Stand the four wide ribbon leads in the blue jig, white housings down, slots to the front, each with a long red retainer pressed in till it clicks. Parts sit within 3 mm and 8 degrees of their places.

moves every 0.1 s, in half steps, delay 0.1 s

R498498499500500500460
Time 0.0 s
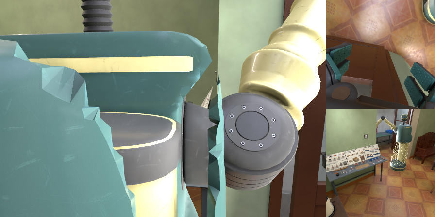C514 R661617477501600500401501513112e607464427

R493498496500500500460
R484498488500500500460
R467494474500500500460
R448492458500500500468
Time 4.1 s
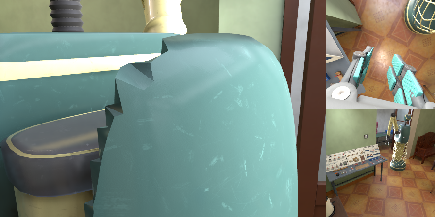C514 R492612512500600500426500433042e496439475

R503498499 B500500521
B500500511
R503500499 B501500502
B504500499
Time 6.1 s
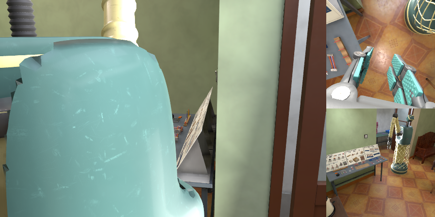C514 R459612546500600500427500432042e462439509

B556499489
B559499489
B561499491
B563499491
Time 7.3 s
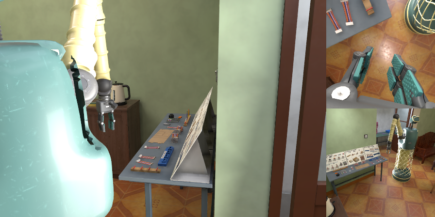C514 R423612606500600500420500439042e421439572

B574499488
B574499488
B575499488
B575499488
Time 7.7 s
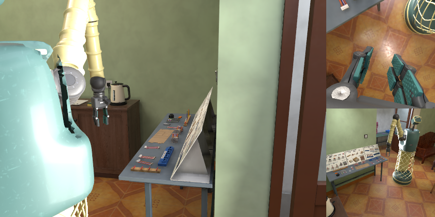C514 R409612634500600500418500443042e407439597

B575499488
B574499488
B574499488
B574499488
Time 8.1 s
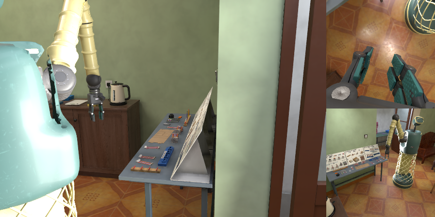C514 R397612660500600500416500446042e394439623

B573499488
B572499488
B571499488
B570499488
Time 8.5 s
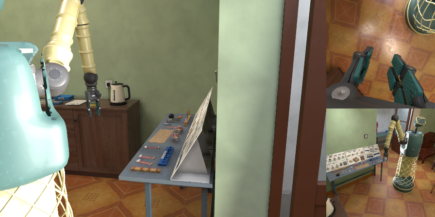C514 R387612683500600500414500449042e382439649

B568500489
B567500490
B566499488
B564499488
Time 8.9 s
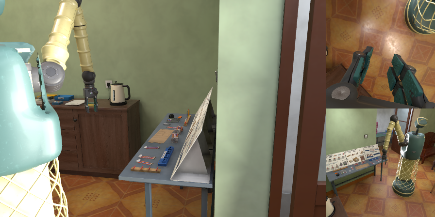C514 R377612711500600500412500452042e371439674

B562499490
B559500490
B557500491
B555499490
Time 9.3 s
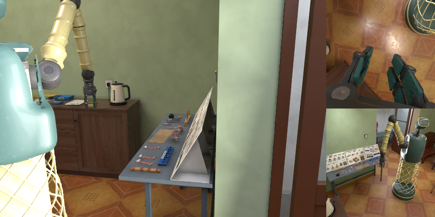C514 R370612734500600500411500455042e363439697

B552499490
B550500493
B547500493
B544500491
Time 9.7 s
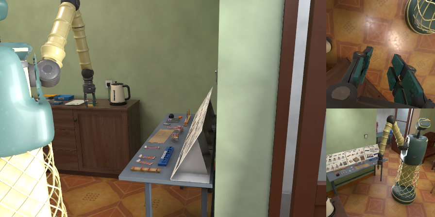C514 R364612753500600500409500458042e356439717

B542500492
B539500493
B535500494
B532500494
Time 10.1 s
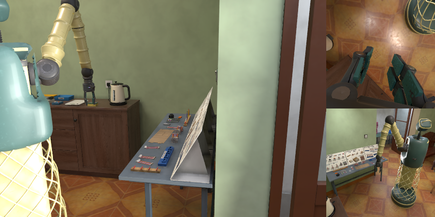C514 R360612768500600500408500460042e351439732

B529500494
B526500495
B522500496
B518500497
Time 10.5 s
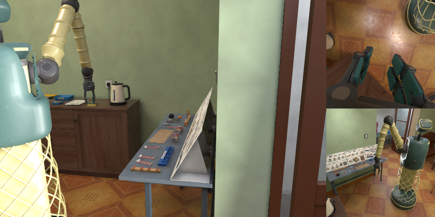C514 R357612779500600500408500461042e348439743

B515500497
B512500497
B509500498
B505500499
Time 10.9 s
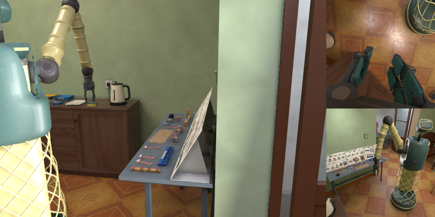C514 R356612785500600500407500462042e346439749

hold
hold
hold
hold
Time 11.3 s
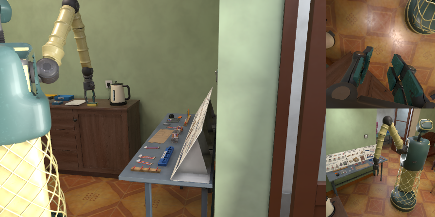C514 R356612786500600500407500462042e346439750

hold
R500504500
R498516499e500518500
R498532499e499532497
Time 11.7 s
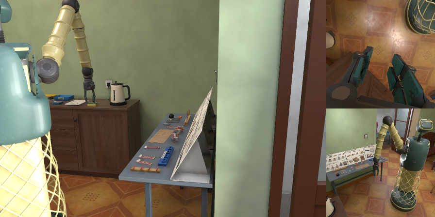C514 R356612786500600500407500462042e346440751

R500544500e500544500
R500550500e502548508
R500546500e501546505
R500542500e502542501
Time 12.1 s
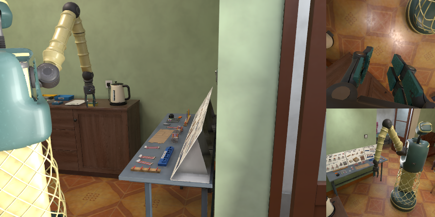C514 R356622786500600500407500462042e346449752

R498540499e500542500
R498540499e500542500
R500538500e499540497
R500538500e499540497
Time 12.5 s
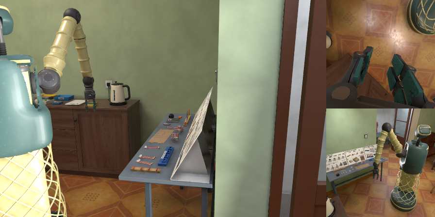C514 R356631786500600500407500462042e347458752

R498536499e499538497
R498528499e497532489
hold
hold
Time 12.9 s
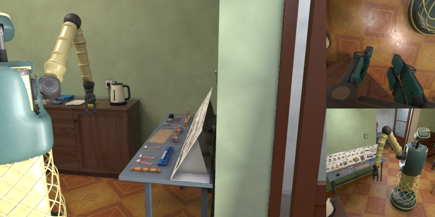C514 R356639786500600500407500462042e346466751

hold
hold
R500502500
hold
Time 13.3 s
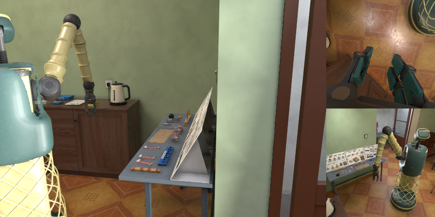C514 R356639786500600500407500462042e346467750

R508498498500504500500
R522496499500508500500
R543494498500518500500
R567490497500528500500
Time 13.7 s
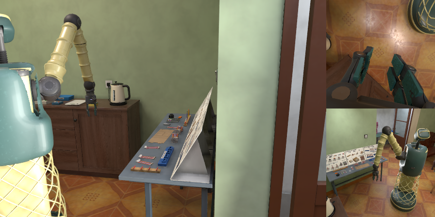C514 R358639786500600500406500465042e348466750

R585484497500534500500
R600482496500540500500
R607480496500542500500
R608482494498542499500
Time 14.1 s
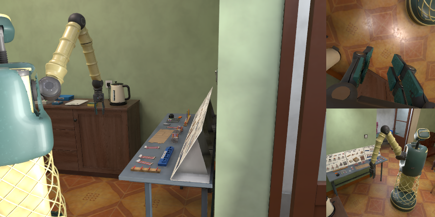C514 R376636785500600500401500490042e357466745

R607482496498544499500
R606484497501544498500
R609486497501544498500
R610488495498544499500
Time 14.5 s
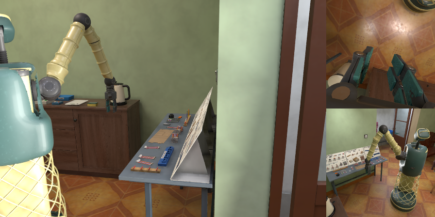C514 R400632784499600500403499523042e367466741

R609488497498542499500
R607490496499542497500
R609490497499544497500e522524518
R609492497501544498500e526528520
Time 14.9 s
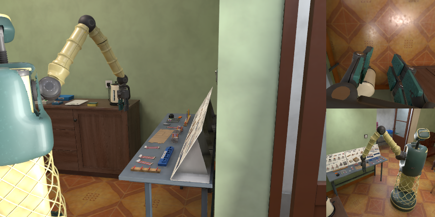C514 R425629783499600500416500554042e374470742

R609494497501542498500e530532520
R610496495499542497500e534536520
R608498494498544499500e538540522
R607500496500544500500e540546523
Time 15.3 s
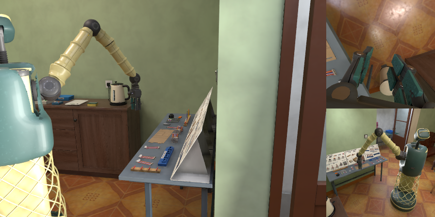C514 R446628783499600500435500576042e381477746

R609500497501544498500
R609502497501542498500
R610502495501542498500
R608504494501544498500
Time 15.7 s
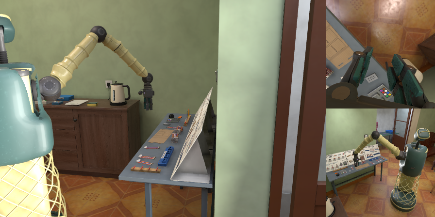C514 R474628782499600500467500595042e391489751

R607504496499544497500
R605506495499542497500
R604506494501542498500
R601506494501542498500
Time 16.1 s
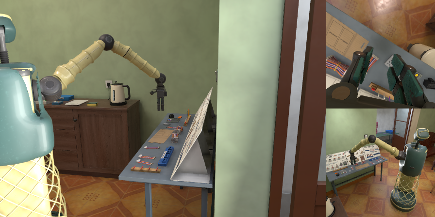C514 R499630781499600499500501600042e402503754

R585510494501536498500
R562520493502530497500
R535524492502520497500
R507524492502510497500
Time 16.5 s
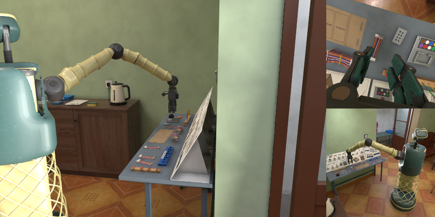C514 R520635781499600499528501596042e412516754

R488514493
R478500494
R473488498
hold
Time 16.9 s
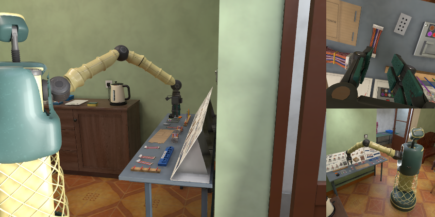C514 R527641781501600501533499594042e411513753

hold
hold
R449530428495508509500
hold
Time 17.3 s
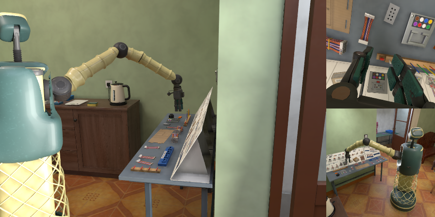C514 R532632785508600505530493595042e408508753

hold
R437578461490506517500
hold
hold
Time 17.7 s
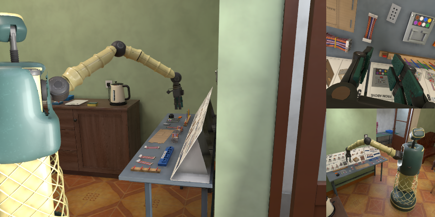C514 R531628782509599505532492595042e409508752

hold
hold
hold
hold
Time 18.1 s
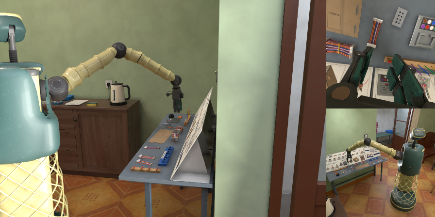C514 R529633779506600504533495594042e411511752

R466520487497498505500
R457516491496496507500
R443508494496490507500
R428504492496484507500
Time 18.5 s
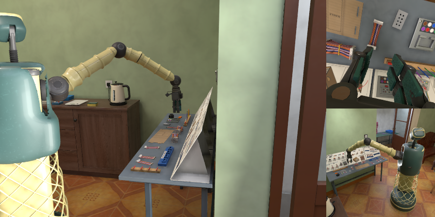C514 R527633779505600503532495595042e409510752

R416500497495480509500
R410494498495478509500
R409492500495476509500
R410492503495476509500
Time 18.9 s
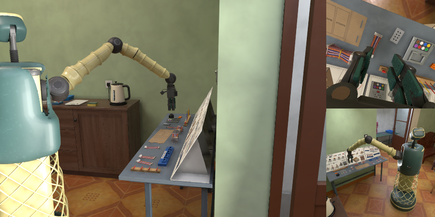C514 R517629781503600503519497598042e401500752

R414490505495476509500
R419488508495476509500
R424484511496474507500
R431480515498474503500
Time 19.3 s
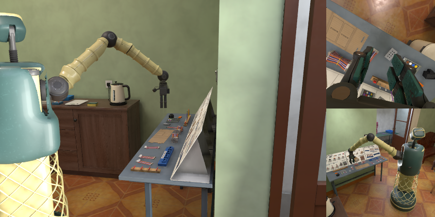C514 R499624783499600500498500600042e392491752

R435476520499474502500
R436476523499474502500
R437476521501476503500
R438476519501476503500
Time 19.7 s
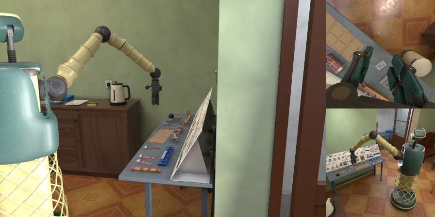C514 R483618785498600499479501598042e384483750

R439480517499474502500
R440482518500474500500
R442490519501474503500
R443494518501474503500
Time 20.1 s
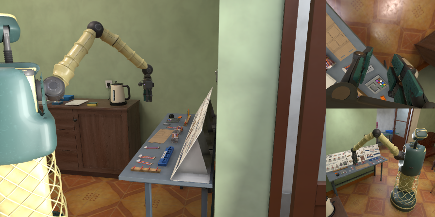C514 R468612788499600499460501592042e377477748

R443504518501474503500e502508508
R442508519499474502500e493502508
R444512520499474502500e487492499
R443512518501474503500e482484492
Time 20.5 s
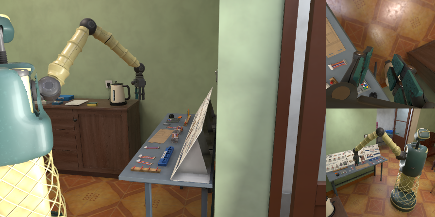C514 R453609792499600499443500582042e374474748

R435502513501474503500
R426490512502474501500
R419488511503474499500
R421490509500474500500
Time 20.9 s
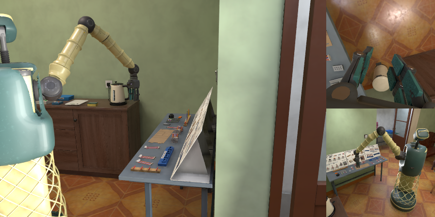C514 R442612795497600498429499570042e368470745

R422492510500474500500
R426496512502474501500
R431500515502474501500
R437502516501474503500
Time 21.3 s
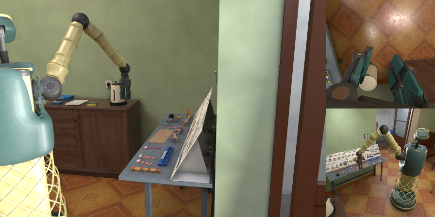C514 R422610798498600499415499553042e360465742

R439506517501472503500
R435502515499472502500
R428494511500474500500
R422492510502474501500
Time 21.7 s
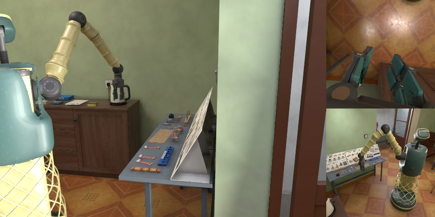C514 R410611802497600499407498536042e356463741

R424494511502474501500
R430496512502474501500
R435500515502474501500
R435500515499474502500
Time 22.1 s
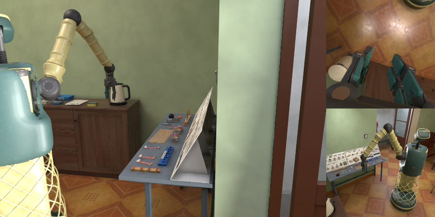C514 R392609805498600499401498514042e351460739

R436498511499476502500
R444496509502480501500
R462498505502486501500e485496498
R479500504502492501500
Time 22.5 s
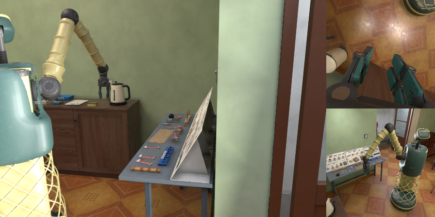C514 R378609808498600499400498496042e346459739

R489500503500496500500
hold
hold
hold
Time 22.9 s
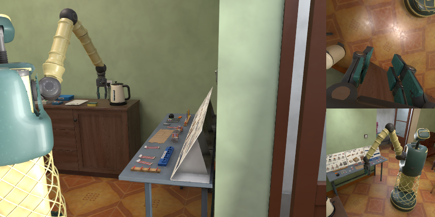C514 R376609808498600499400498492042e344459739

R500498500
R500492500
R498482499e503484499
R498472499e503470502
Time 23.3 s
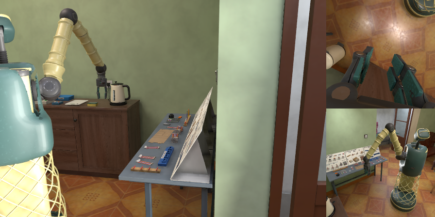C514 R376609809498600499400498492042e344458739

R498462499e503462502
R498454499e499458497
R500448500e497454494
R500450500e498456496
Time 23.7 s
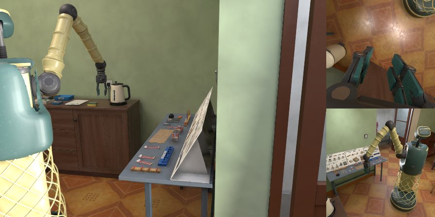C514 R376600809498600499400498492042e345450738

R498456499e498458499
R498458499e500460500
R500462500e502460501
R500460500e502460501
